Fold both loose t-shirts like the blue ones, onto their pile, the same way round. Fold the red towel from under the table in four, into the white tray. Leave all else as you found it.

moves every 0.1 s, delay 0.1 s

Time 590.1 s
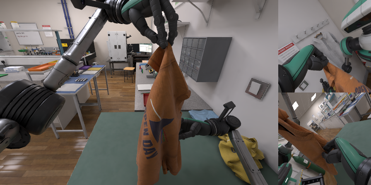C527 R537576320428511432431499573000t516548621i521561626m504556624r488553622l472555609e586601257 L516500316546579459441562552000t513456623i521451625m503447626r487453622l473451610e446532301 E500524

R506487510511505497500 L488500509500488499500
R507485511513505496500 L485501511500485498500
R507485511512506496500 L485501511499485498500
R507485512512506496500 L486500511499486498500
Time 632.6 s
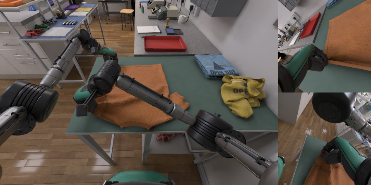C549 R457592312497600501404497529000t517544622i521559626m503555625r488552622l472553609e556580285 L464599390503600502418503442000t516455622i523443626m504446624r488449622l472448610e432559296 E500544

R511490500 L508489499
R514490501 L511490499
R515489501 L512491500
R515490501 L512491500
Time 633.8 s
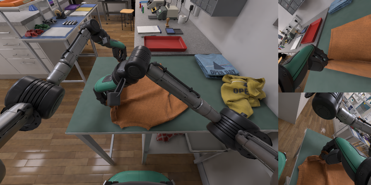C549 R478584313496600502405496531000t517544622i521559626m503555625r488552622l472553609e574579284 L479590390503600502420503440000t516455622i524444626m503446624r488450622l472448610e438558298 E500544

R520506500499501499500 L513503500
R519509500500502499500 L512505500500499500500
R519510500500502500500 L511505500500498500500
R519510500 L511505500
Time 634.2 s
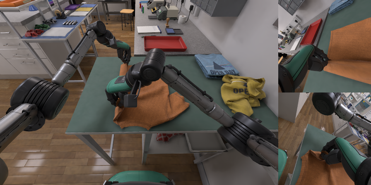C549 R486586313497600501406497533000t517544622i521559626m503555625r488552622l472553609e580580281 L483591391503600502421504439000t516455622i524444626m503446624r488450622l472448610e440559298 E500544

R519510500500501499500 L512505500500499500500
R514507500500502499500 L509504499500499500500
R507503500
R501500500500500500500 L500499500
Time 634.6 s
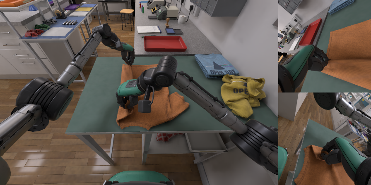C549 R494590313497600502407497536000t517544622i521559626m503555625r488552622l472553609e587581277 L488594390503600502422503437000t516455622i524444626m503446624r488450622l472448610e442559298 E500544

hold
hold
hold
hold
hold
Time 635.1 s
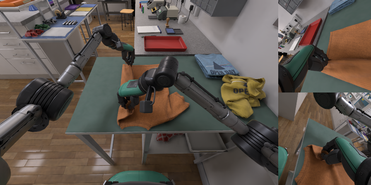C549 R494590313497600502407497536000t517544622i521559626m503555625r488552622l472553609e588581276 L488593391503600502422504437000t516455622i524444626m503446624r488450622l472448610e442559298 E500544

hold
R499503499 L503502500
R498507499 L505504500
R498508499 L506505500
R498508498 L506505500
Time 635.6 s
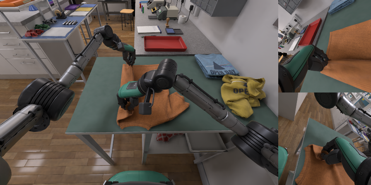C549 R493592313497600501407497536000t517544622i521559626m503555625r488552622l472553609e588582276 L490595391503600502422504437000t516455622i524444626m503446624r488450622l472448610e443560298 E500544

R498508498 L504505500
R498507499 L502505499
R498507499 L502504499
R498507498 L502504500
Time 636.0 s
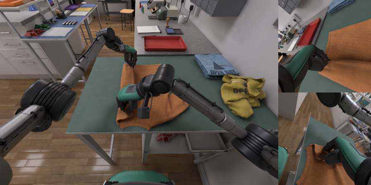C549 R493595312497600501407497536000t517544622i521559626m503555625r488552622l472553609e588582275 L491597391503600502422504437000t516455622i524444626m503446624r488450622l472448610e444560298 E500544

R499505499
hold
Rr500499500
hold
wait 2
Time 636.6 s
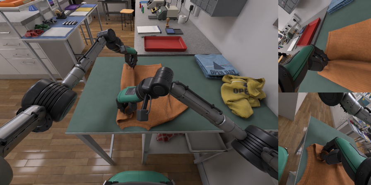C549 R492597312497600502407497536000t517544622i521559626m503555625r488551622l472553609e588583274 L492598391503600502422504437000t516455622i524444626m503446624r488450622l472448610e445560297 E500544

Rt501519491i499484494m501494497r500502500l500501500 Lt502481490i496515494m501505498r499499500l500499500
Rt500505498i499494497m501501499r500508500l499507501 Lt500495497i497505497m501498500r499493501l500494500
Rt499488502i499504499m501509500r500511500l500513500 Lt500512501i498494499m500490501r500491500l499487500
Rt498482503i499508500m500511501r500514500 Lt500518503i500491500m500489501r500487500l500485500
Rt498480503i500509501m500510501l501507500 Lt500520504i500490501m500490501r500490500
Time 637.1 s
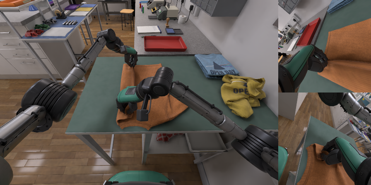C549 R492597312497600502407497536006t516540622i521560625m504561625r488560622l472563610e588583274 L492598391503600502422504437004t515459622i521441624m504440625r487443622l472439610e445560297 E500544

Rt499489501i500506500m500505500l501505500 Lt500510502i500495501m500496501r500493500
Rt500497500i500502500 Lt500503500m500499500
hold
Rt500501500l500501500 Lr500499500
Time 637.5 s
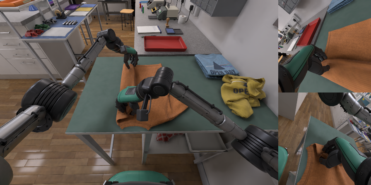C549 R492597312497600502407497536027t515526624i521568625m504568625r488567622l473569609e588583274 L492598391503600502422504437024t515473624i521434626m504434625r487434622l472431610e445560297 E500544

Ri500499500
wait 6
R501490500t500499500i500501500r500501500l500501500 L500492500t500501500i500499500m500499500r500499500l500499500
R502474500 L501479501
R509467505500502500500t500497500i500503500m500503500r500503500l500503500 L501472496t500503500i500497500m500497500r500497500l500497500
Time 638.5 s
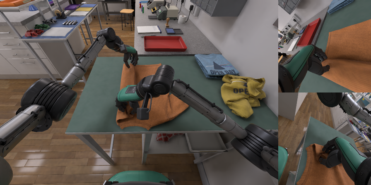C549 R493594312497600502407497536027t515526624i521568625m504568625r488568622l473570609e587583274 L492595391503600502422504437025t515473624i521433626m504433625r487433622l472431610e445560298 E500544

R522472512500505500500t500498500 L500474487t500502500
R531477518500507500500m500502500 L497478480
R534479520500507500500 L497479479
R534479521500507500500 L497479479e484504495
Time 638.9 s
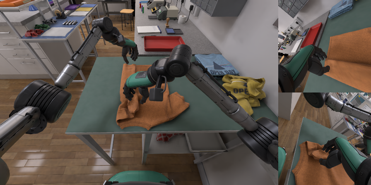C549 R503582318497600502410496543032t515524624i521570625m504570625r487571622l473572609e591578277 L491584385503600503422504437030t515475624i521431626m504431625r487430622l472428610e440561297 E500544

R534479521500508500500 L497479479
R531484523500507500500t500497500i500503500m500503500r500503500l500503500 L498483479t500502500i500498500m500498500r500498500l500498500
R527493529499506500500 L499490479499501500500
R525499534500505500500 L499494480
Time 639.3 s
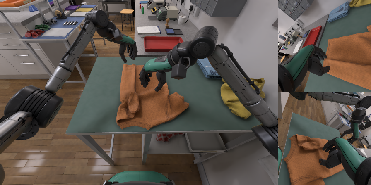C549 R517575328497600502415496552034t515522624i521572625m504572625r487572622l473574609e598573277 L490577376503600503422504437032t515476624i521430626m504430625r487429622l472427610e434564295 E500544

R524500535500504499500 L499496480499501500500
R524500534500505499500 L499495480499502500500
R525500534500505500500 L499495479
R525500534501505500500 L499495479500501500500
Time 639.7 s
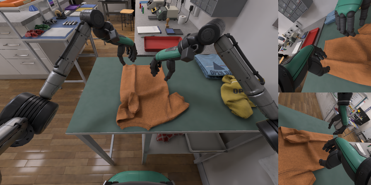C549 R527575343497600501419497558037t515521624i521573625m504573625r487574622l473575609e600570278 L490575367503600502421503439033t515477624i521429626m504429625r487428622l472426610e430567291 E500544

R524500534501505500500 L499495480500502500500
R524499534501504500500 L499496480
R524500534500504499500 L499496479499501500500
R518500526500504499500 L499496484499501500500
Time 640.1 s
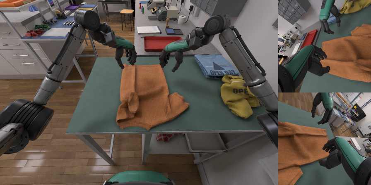C549 R540575360497600502423497564037t515521624i521573625m504573625r487574622l473575609e598566282 L490573357503600502420504440033t515477624i521429626m504429625r487428622l472426610e425571287 E500544

R508499512
R502499502 L500499498
R500499499501500500500
R500500499
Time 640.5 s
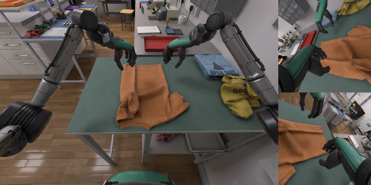C549 R542575363498600502424497565037t515521624i521573625m504573625r487574622l473575609e598565283 L489572355503600502419503441033t515477624i521429626m504429625r487428622l472426610e425571287 E500544

R499503509500499500500t500498500i500501500m500501500r500501500l500502500 L499502492500504500500t500495500i500507500m500505500r500505500l500505500
R496507525500497500500 L495507477500511500500
R494510536500496500500l500501500 L492511466500516500500t500495500m500505500r500506500
R494511540500495500500 L491511463500517500500t500498500i500503499m500501500l500503500
